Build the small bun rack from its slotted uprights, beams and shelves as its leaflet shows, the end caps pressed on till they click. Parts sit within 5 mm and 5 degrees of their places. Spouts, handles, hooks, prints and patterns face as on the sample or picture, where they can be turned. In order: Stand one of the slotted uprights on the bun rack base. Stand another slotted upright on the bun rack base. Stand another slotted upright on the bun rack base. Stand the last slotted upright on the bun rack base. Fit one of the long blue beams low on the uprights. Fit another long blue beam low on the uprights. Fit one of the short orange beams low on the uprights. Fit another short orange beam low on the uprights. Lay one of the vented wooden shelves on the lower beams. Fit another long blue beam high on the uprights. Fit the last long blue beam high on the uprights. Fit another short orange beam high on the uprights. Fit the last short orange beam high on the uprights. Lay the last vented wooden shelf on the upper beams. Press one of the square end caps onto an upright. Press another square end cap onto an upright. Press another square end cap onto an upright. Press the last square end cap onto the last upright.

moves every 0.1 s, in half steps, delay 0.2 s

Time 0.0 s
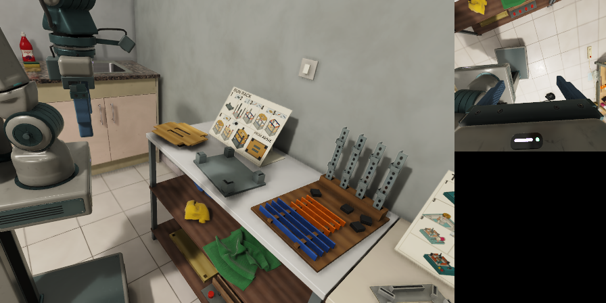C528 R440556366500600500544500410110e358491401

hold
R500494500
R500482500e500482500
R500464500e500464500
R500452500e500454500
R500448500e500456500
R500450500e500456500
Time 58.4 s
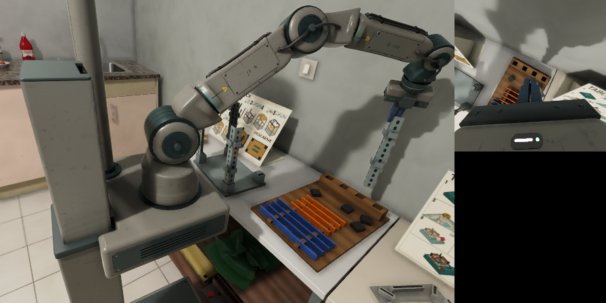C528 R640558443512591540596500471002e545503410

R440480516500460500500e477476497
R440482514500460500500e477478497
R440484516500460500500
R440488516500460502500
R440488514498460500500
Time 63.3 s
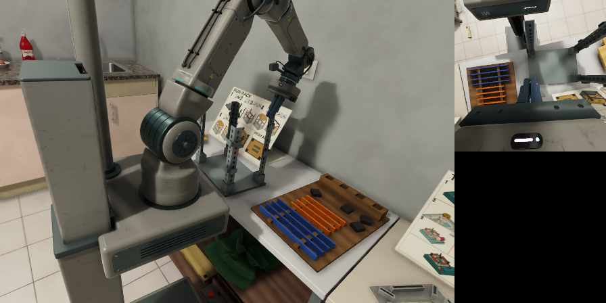C528 R550578466467592478446501584002e515486420

R500504500
hold
R498500500500500502500
hold
R500500500
R500508500
R502518498
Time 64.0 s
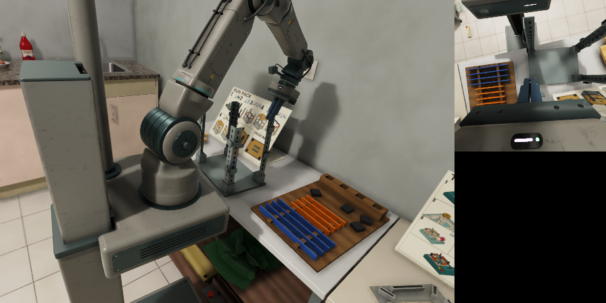C528 R550580466467592478446501584002e516486421

R503528497
R504530499501500504500
R502526500e505508513
R500520500e501506512
R498514500e501504506
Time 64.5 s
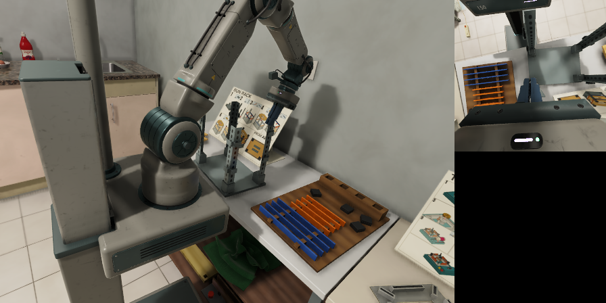C528 R551585466465591478446500584002e518488423

R500510500
hold
hold
hold
R498502500500500500521
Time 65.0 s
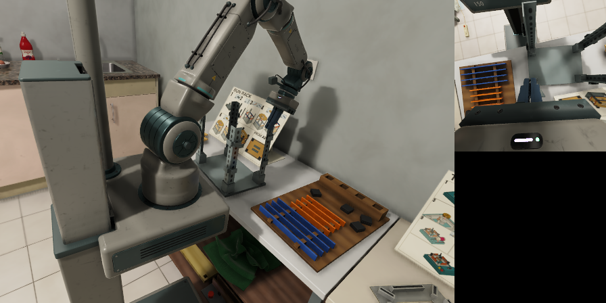C528 R551588466465591478446500584002e518489424

hold
hold
hold
hold
hold
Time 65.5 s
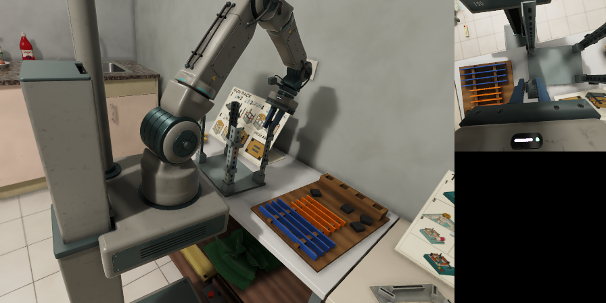C528 R551588466465591478446500584023e518489424

R500478500
R502456500502502498500
R506440492503510495500
R514438482504520491497
R530450462506528488500
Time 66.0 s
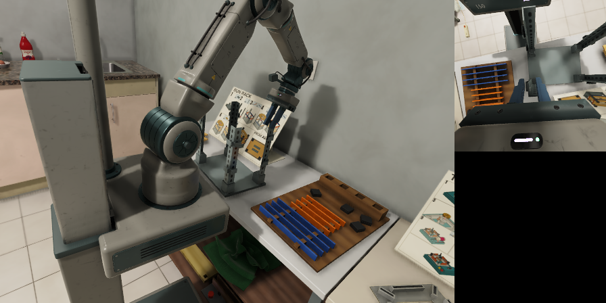C528 R551581465466592480449500586023e516486421

R543470445507534484500
R549498436507536484500
R548518434506536482500
R543536437504534483500
R537548438502534483500
